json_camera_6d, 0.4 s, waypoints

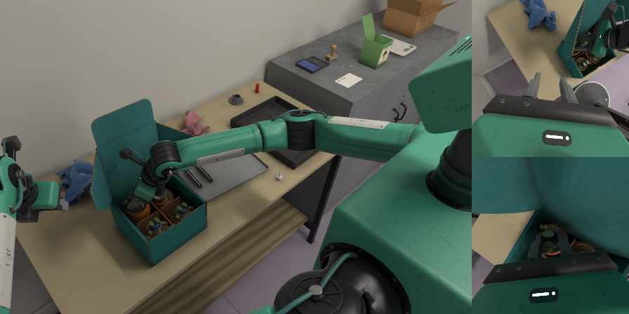R -292 125 1007, -56 58 60, 9 -67 74, 30. L -390 105 741, -4 32 95, 100 -4 5, 40. Base. Camera 906, 4 -74 -68
{"right": {"position": [-0.292, 0.125, 1.007], "rotation": [-0.825, -0.467, -0.317, 0.094, -0.668, 0.738], "gripper": 0.030}, "left": {"position": [-0.390, 0.105, 0.741], "rotation": [-0.055, -0.947, 0.318, 0.998, -0.040, 0.053], "gripper": 0.040}, "base": [0.000, 0.000, 0.000]}

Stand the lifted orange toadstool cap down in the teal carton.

{"right": {"position": [-0.292, 0.134, 1.014], "rotation": [-0.825, -0.467, -0.318, 0.094, -0.668, 0.738], "gripper": 0.020}, "left": {"position": [-0.390, 0.105, 0.740], "rotation": [-0.055, -0.947, 0.318, 0.998, -0.040, 0.053], "gripper": 0.040}, "base": [0.000, 0.000, 0.000]}
